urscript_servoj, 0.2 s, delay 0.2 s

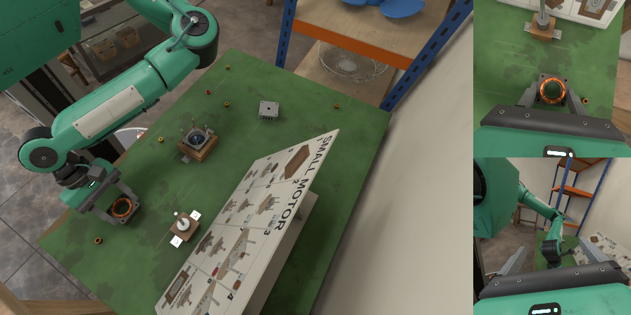R joints -26 49 44 133 -37 75 -82, 324 -310 329, 14 99 -7, 90 -10 42, 110. L joints 72 -5 -101 99 -135 92 109, 462 -163 43, 47 1 -88, 3 -100 1, 58. Torso joints 638. Base. Camera 795 -177 617, -27 42 -87, 84 54 0
servoj([-0.4586, 0.8511, 0.7638, 2.3166, -0.6452, 1.3088, -1.4286]) # right
rq_move(0) # right
servoj([1.2636, -0.0850, -1.7576, 1.7254, -2.3649, 1.6137, 1.9078]) # left
rq_move(121) # left
set_torso([0.638])
set_base([0.000, 0.000, 0.0000])

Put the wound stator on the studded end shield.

servoj([-0.4596, 0.8497, 0.7650, 2.3167, -0.6452, 1.3100, -1.4290]) # right
servoj([1.3309, 0.1195, -1.7135, 1.9632, -2.3265, 1.6511, 1.8910]) # left
rq_move(144) # left
set_base([0.000, 0.000, -0.0003])
